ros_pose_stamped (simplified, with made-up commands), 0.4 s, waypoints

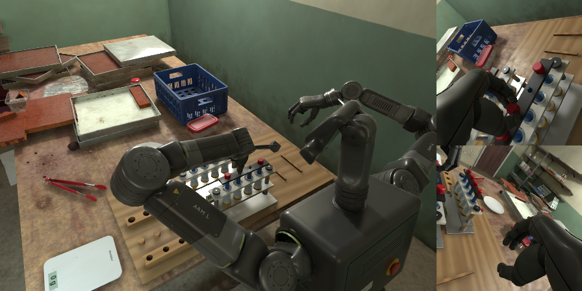R 497 -294 271, 23 25 -94, 63 70 34, 30, tips 15 24 124, 23 69 125, 7 69 125, -10 40 66, -21 39 60. L 435 28 231, 3 -2 -100, -84 54 -3, 14, tips 15 -32 124, 24 -61 125, 6 -60 125, -10 -43 56, -22 -42 51. Base. Camera -122 467 886, 66 -42 -62, -53 -85 1
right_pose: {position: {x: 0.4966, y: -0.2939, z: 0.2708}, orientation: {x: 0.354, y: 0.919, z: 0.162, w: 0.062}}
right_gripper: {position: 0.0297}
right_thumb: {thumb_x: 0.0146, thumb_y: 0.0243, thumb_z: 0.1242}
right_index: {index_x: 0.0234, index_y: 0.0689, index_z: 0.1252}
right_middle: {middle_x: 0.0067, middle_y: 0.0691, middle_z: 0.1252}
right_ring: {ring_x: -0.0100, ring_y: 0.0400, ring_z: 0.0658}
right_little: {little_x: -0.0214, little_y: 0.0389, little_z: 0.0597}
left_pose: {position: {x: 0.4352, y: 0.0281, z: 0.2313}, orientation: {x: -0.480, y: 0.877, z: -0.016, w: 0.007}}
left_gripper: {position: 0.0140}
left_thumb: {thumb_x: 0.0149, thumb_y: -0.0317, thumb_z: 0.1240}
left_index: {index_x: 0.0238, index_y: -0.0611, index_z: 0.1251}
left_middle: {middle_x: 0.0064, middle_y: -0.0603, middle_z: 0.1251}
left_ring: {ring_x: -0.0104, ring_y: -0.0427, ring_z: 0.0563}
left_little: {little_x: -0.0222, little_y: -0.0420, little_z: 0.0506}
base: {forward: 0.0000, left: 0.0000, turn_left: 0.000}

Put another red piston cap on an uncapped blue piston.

right_pose: {position: {x: 0.4964, y: -0.2936, z: 0.2709}, orientation: {x: 0.354, y: 0.919, z: 0.162, w: 0.063}}
right_gripper: {position: 0.0298}
right_thumb: {thumb_x: 0.0148, thumb_y: 0.0242, thumb_z: 0.1242}
right_index: {index_x: 0.0234, index_y: 0.0690, index_z: 0.1252}
right_ring: {ring_x: -0.0100, ring_y: 0.0401, ring_z: 0.0658}
right_little: {little_x: -0.0216, little_y: 0.0389, little_z: 0.0594}
left_pose: {position: {x: 0.4365, y: 0.0289, z: 0.2235}, orientation: {x: -0.480, y: 0.877, z: -0.015, w: 0.009}}
left_gripper: {position: 0.0000}
left_thumb: {thumb_x: 0.0158, thumb_y: -0.0397, thumb_z: 0.1220}
left_index: {index_x: 0.0229, index_y: -0.0563, index_z: 0.1236}
left_middle: {middle_x: 0.0063, middle_y: -0.0577, middle_z: 0.1239}
left_ring: {ring_x: -0.0100, ring_y: -0.0420, ring_z: 0.0565}
left_little: {little_x: -0.0219, little_y: -0.0421, little_z: 0.0505}
base: {forward: -0.0004, left: -0.0007, turn_left: -0.001}
